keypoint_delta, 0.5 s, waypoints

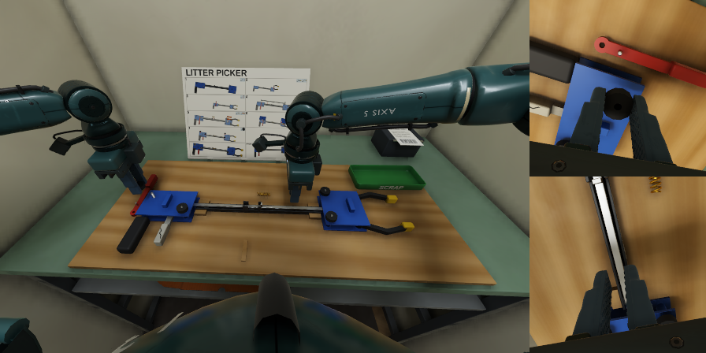R 73 361 322, 1 100 -1, 4 1 100, 14. L -315 348 342, 0 100 0, -8 0 100, 24. Base. Head 2 43. Camera 441, 0 68 73, 100 0 0

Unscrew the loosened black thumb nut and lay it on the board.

R500500500 L429507473522501465480501533 B500500500
